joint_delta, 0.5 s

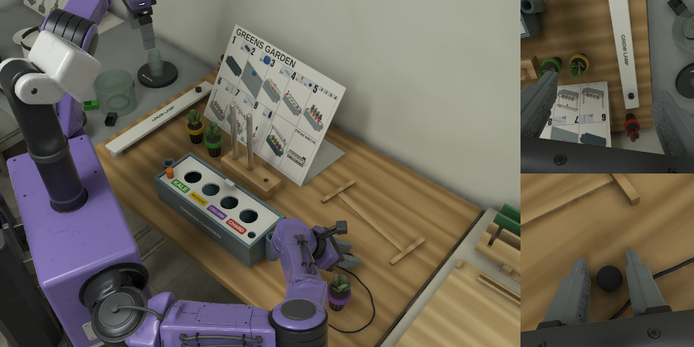R joints 101 39 57 110 12 74 84, 606 -169 27, 76 -11 -64, -15 -99 0, 37. L joints 167 -14 -55 97 51 -105 -22, 352 470 359, 0 0 -100, 0 100 0, 94. Torso joints 649. Base. Camera 67 -749 1133, 31 61 -73, 89 -46 0

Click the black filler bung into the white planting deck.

R524506506516521513482463 L500500500501500500499500 B500500500
